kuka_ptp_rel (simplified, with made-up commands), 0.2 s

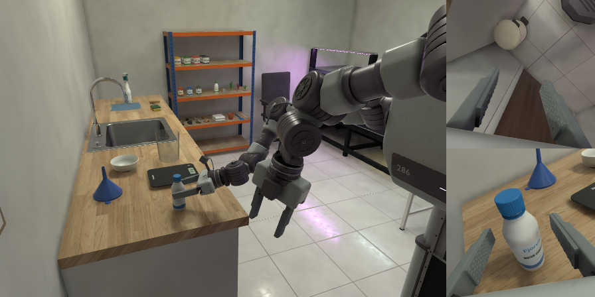R joints 53 71 -98 95 33 -43 -93, 606 -530 86, 88 -36 -31, -38 -92 -1, 83. L joints 124 -2 -117 101 -51 16 -138, 489 -80 223, 18 -13 -98, -43 88 -20, 60. Torso joints 829. Camera 753 388 630, -31 -87 -39, -94 34 -1

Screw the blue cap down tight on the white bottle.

R: PTP_REL {A1 -1.16, A2 2.88, A3 -0.61, A4 6.82, A5 4.79, A6 -2.66, A7 -4.51}
R: GRIP(87.7)
L: PTP_REL {A1 0.03, A2 0.03, A3 0.04, A4 0.11, A5 -0.01, A6 -0.05, A7 0.07}
